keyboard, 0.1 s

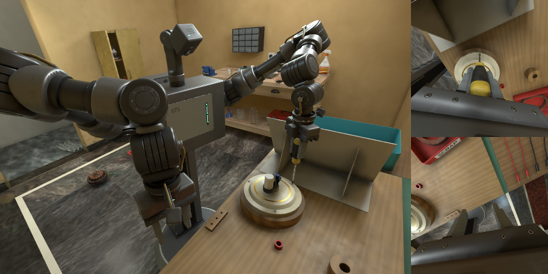R -98 387 289, 1 100 -1, -82 0 -57, 56. L 296 410 592, 0 100 0, 25 0 -97, 29. Base. Camera 634, -3 48 88, 100 7 0

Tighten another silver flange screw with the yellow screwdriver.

L> w1 e12 x29
